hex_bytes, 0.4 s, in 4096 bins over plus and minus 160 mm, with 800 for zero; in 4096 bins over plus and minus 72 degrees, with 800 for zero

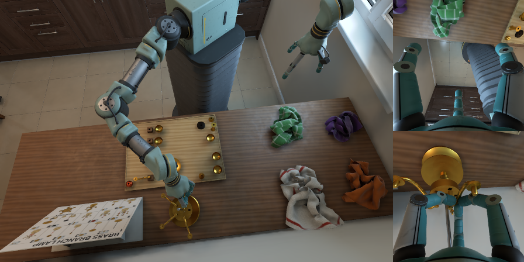R -62 832 57, 25 90 -34, 91 -35 -24, 4, tips 0 -13 131, 8 4 132, -7 4 132. L 401 614 553, 0 100 0, -75 0 -66, 142, tips 0 82 147, 71 -41 147, -71 -41 147. Base. Camera 1010, -2 92 39, 100 2 0

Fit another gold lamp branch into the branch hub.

8097EC829800800800FFF800800800800800800800800800800800800800800800000800800800800800800800800800800800800
